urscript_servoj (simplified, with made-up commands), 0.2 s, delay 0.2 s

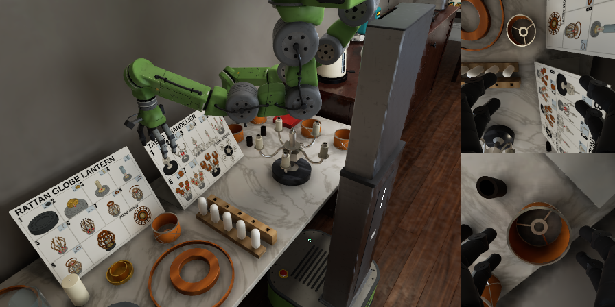R joints -12 29 15 39 149 100 115, 593 -91 89, -1 0 -100, 70 71 -1, 101, tips 19 -58 147, 18 58 147, -18 58 146, -18 -58 147. L joints 35 -9 83 41 115 154 -103, 443 450 326, 0 0 -100, 100 -5 0, 100, tips 18 58 147, 18 -58 147, -18 -58 147, -18 58 147. Torso joints 833. Base. Camera -360 942 923, 56 -58 -58, -76 -65 -8
right: servoj([-0.2048, 0.5007, 0.2673, 0.6810, 2.6029, 1.7472, 2.0119])
right: rq_move(51)
right: set_thumb([0.019, -0.058, 0.147])
right: set_index([0.018, 0.058, 0.147])
right: set_middle([-0.018, 0.058, 0.146])
right: set_ring([-0.018, -0.058, 0.147])
left: servoj([0.6125, -0.1575, 1.4507, 0.7197, 2.0130, 2.6810, -1.7925])
left: rq_move(52)
left: set_thumb([0.018, 0.058, 0.147])
left: set_index([0.018, -0.058, 0.147])
left: set_middle([-0.018, -0.058, 0.147])
left: set_ring([-0.018, 0.058, 0.147])
set_torso([0.833])
set_base([0.000, 0.000, 0.0000])

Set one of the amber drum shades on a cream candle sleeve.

right: servoj([-0.2041, 0.4953, 0.2675, 0.6857, 2.6066, 1.7389, 2.0147])
right: set_thumb([0.019, -0.059, 0.147])
right: set_index([0.018, 0.059, 0.147])
right: set_middle([-0.018, 0.059, 0.147])
right: set_ring([-0.018, -0.059, 0.147])
left: servoj([0.6115, -0.1516, 1.4460, 0.7168, 2.0133, 2.6802, -1.7905])
left: set_index([0.018, -0.058, 0.146])
left: set_ring([-0.018, 0.058, 0.146])
set_base([0.000, 0.000, 0.0001])
